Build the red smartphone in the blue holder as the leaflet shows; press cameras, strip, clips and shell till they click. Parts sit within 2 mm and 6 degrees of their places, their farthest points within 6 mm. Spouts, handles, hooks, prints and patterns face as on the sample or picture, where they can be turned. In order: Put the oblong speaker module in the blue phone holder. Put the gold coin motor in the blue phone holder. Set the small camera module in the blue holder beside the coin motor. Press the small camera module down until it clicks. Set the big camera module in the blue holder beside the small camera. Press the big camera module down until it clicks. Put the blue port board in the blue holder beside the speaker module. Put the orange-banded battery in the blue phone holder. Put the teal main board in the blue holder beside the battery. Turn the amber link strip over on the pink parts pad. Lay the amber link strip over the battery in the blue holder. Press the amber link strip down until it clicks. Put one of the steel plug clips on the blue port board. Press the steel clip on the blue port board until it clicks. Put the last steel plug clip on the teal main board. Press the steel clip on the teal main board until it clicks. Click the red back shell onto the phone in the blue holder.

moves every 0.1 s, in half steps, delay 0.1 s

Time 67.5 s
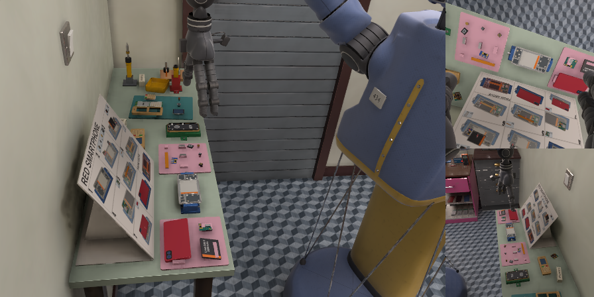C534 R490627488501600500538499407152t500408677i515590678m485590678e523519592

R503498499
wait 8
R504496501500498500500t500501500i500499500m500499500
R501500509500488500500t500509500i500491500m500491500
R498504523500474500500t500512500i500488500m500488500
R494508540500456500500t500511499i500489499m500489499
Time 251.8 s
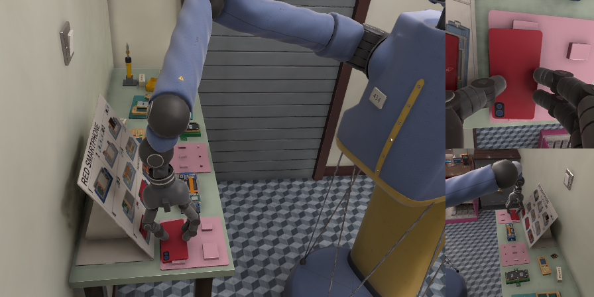C534 R481697426516599503598484515033t500471677i515526678m485528678e492573523

Rm500499500
Rt500494500i500506500m500505500
hold
Rt500493500i500506500m500505500
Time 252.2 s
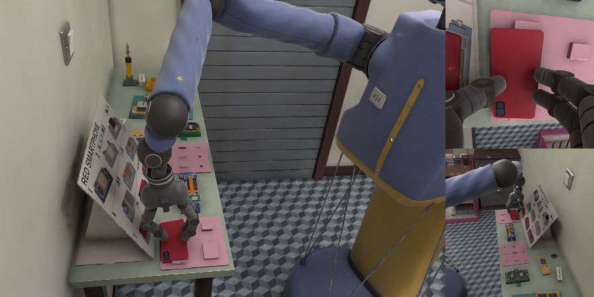C534 R480697426516599504597484515037t500469677i515529678m485529678e492572523

Ri500505500m500504500
Ri500503500
hold
hold
hold
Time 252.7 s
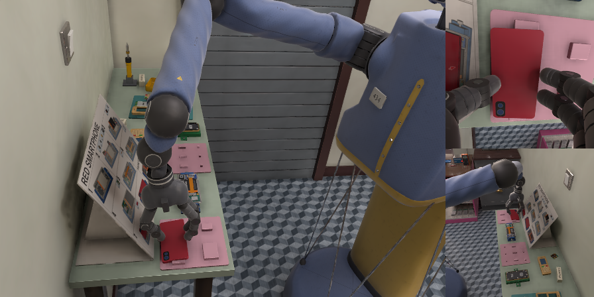C534 R480697426516599504597484515048t500464677i515534678m485534678e492572523

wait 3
R499500497501498503500
R496502499501496504500
hold
R502502501
R503504499
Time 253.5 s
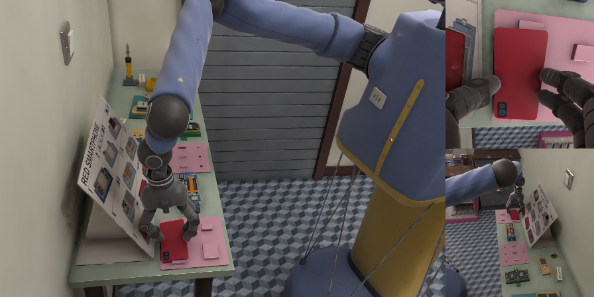C534 R480697426514599504597485517048t500464677i515534678m485534678e492572522

R504506499
R504504499
R502504501
R503496499
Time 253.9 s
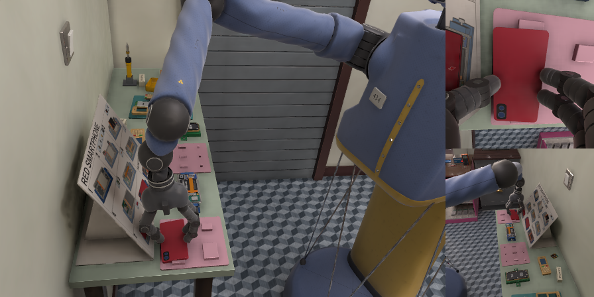C534 R480699426514599504597485517048t500464677i515534678m485534678e492573522

R503496499t500500499
Rt500499499
hold
hold
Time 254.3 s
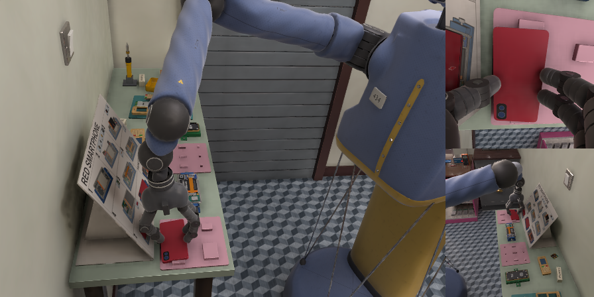C534 R480699426514599504597485517048t500464676i515534678m485535678e492573522

Rt500500501
hold
hold
R502498501501500498500
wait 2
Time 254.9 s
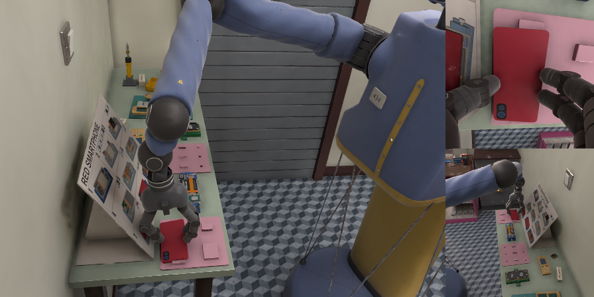C534 R480699426514599504597485517049t500464677i515534678m485535678e492573522

R503498499
Rt500501499
Rt500499499i500495500m500494500
Rt500508500
Rt500506500i500495500
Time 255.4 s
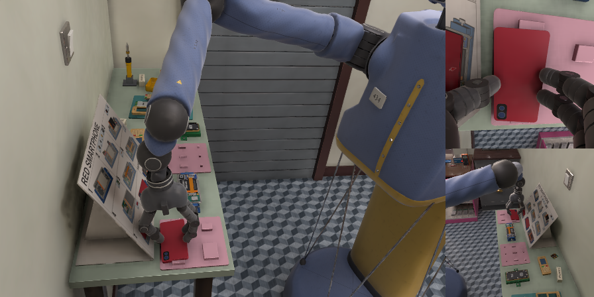C534 R480699426515599504597484517046t500464676i515533678m485532678e492573522

Rt500506501i500495500m500494500
Rt500506500i500495500
Rt500507500m500493499
Rt500509499i500494499m500492498
Rt500511498i500492499
Rt500513497i500492498
hold
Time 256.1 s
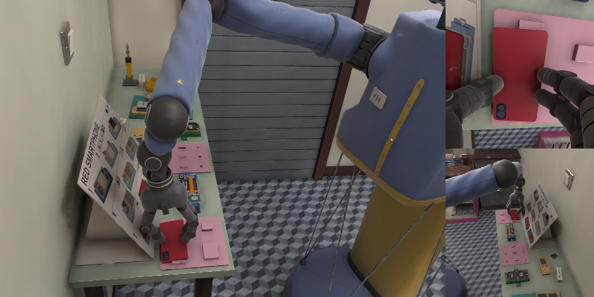C534 R480698426515599504597485517041t500468678i515532679m485532679e492573522

hold
R504488499
R504474501
R504456512
R504448529499500502500
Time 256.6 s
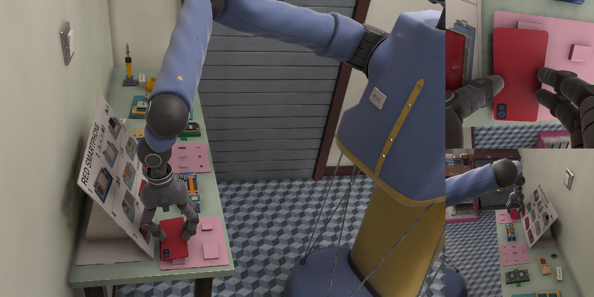C534 R480695426515599504597484517041t500468678i515532679m485532679e492572522

R505456562498502506500
R506474594500502506500
R506488613500502506500e492484610
R506496617500502506500e496486616
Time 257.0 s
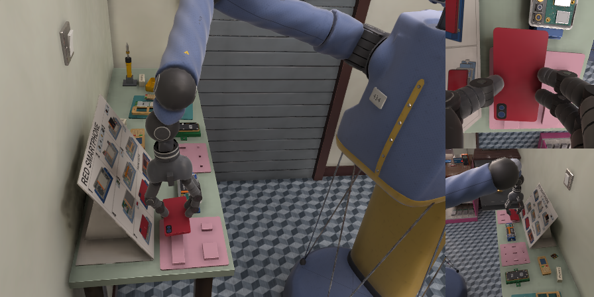C534 R480688442511599503598489516041t500468678i515532679m485532679e491566537

R507498615498502506500e501492615
R508498605498502506500
R506500589500502506500
R504504572500500506500
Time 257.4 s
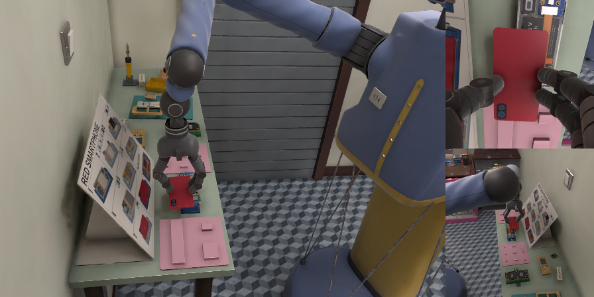C534 R481688466506600501599494515041t500468678i515532679m485532679e491563563

R504512546500500506500
R504516523
hold
hold
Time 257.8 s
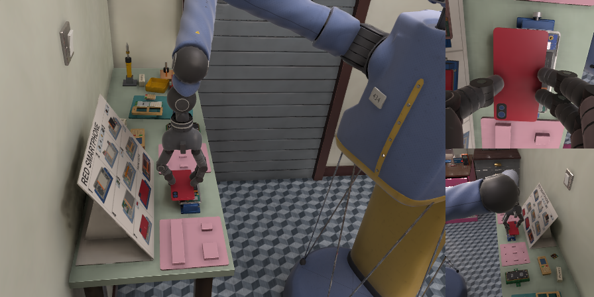C534 R482691475502600500599498514041t500468678i515532679m485532679e492565574

R503496499
hold
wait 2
R504498499
R508498501
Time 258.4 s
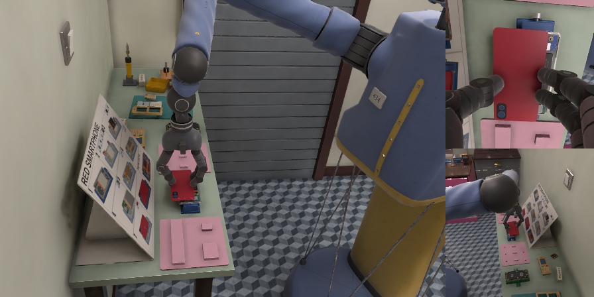C534 R481691475502600501599498514041t500468678i515532679m485532679e492565574

R513498500
R513498500
R513498500
R511498500
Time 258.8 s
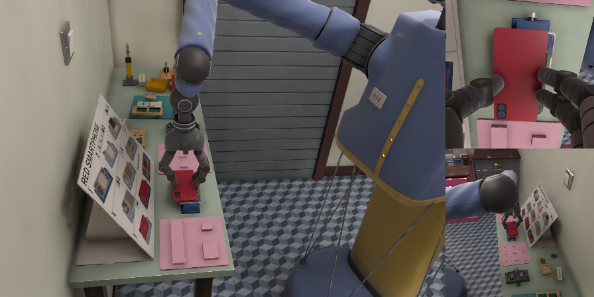C534 R483691475502600501599498514041t500468678i515532679m485532679e492565574

R511498500
R512498502
R512498502
R513498500500502500500
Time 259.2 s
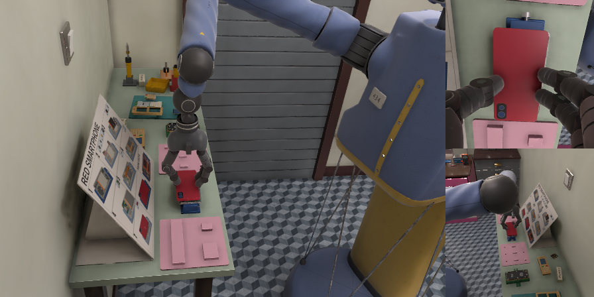C534 R485691475502600501599498514041t500468678i515532679m485532679e492565575

R511500500
R506502500
R503504499e499500497
R503504499
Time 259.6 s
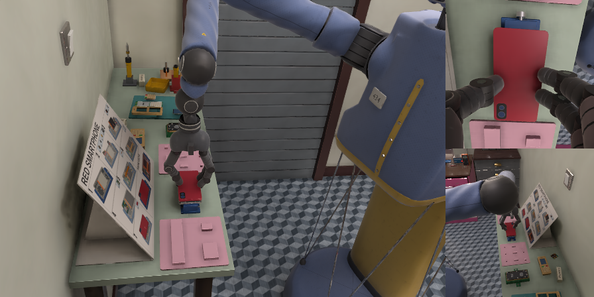C534 R487692476502600501599498513041t500468678i515532679m485532679e492566575

R503502499
R503502499
R503502499
R503504499
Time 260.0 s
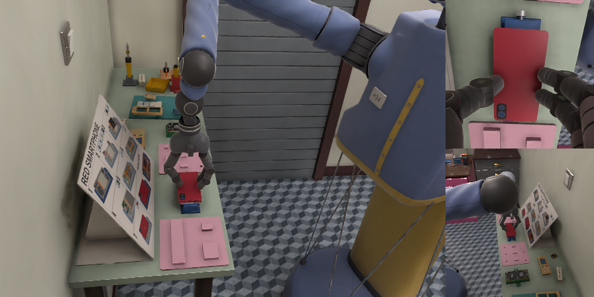C534 R487693475502600501599498514041t500468678i515532679m485532679e492565575

R503504499
R503506499
R502508501m500493498
R502512501m500492498
R502514501i500493498
R503518499t500508498
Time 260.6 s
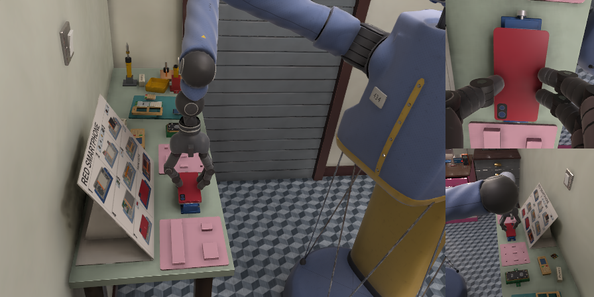C534 R487693475502600500599498513041t500469678i515532679m485532679e492566575

R503522499m500493499
R504526499m500493499
R504528501
R501498498500500500500
